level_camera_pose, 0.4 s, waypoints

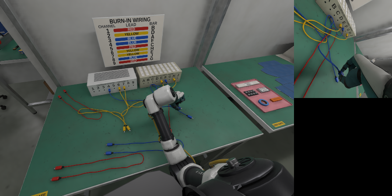R 183 525 429, 47 88 -11, 23 0 97, 0, tips 14 37 123, 16 59 124, 7 45 63, -10 43 56, -22 42 51. Base. Head -25 44. Camera 1435, 1 72 69, 100 -2 0
R546631357547588489523500597000t500500500i500500500m500500500r500500500l500500500 B500500500 E500500

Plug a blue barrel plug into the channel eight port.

R528628367541591504474508596000t504520492i504480491 E501500
